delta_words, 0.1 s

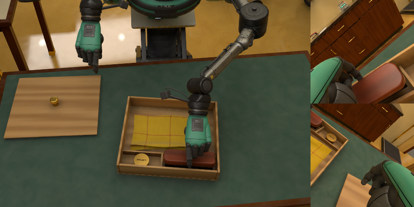R -187 805 827, 0 100 0, -7 0 -100, 34, tips 15 13 125, 15 80 125, 6 43 74, -10 40 66, -21 39 59. L 106 946 559, -3 97 -23, 5 23 97, 30, tips 14 -16 124, 15 -77 125, 6 -45 62, -10 -43 56, -22 -42 51. Base. Camera 1008, 0 78 63, 100 0 0

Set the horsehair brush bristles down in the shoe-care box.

R right 0 close 1t500500500m500500500r500500500l500500500 L up 1 open 1t499501500i500499500m500501500r500501501l500500500 B500500500
